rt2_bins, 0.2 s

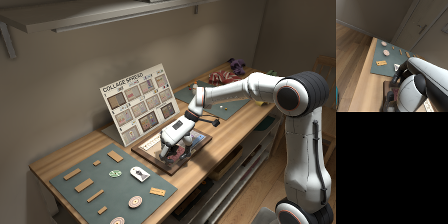R 537 -4 51, -9 6 -99, 39 92 2, 13, tips 24 42 155, 25 91 157, 9 62 105, -14 57 94, -30 56 84. Base. Camera 76 600 790, 54 -64 -54, -75 -66 3

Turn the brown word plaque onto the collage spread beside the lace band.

0 124 147 128 126 127 156 230 128 128 128 128 128 128 128 128 128 128 128 128 128 128 128 128 128 128
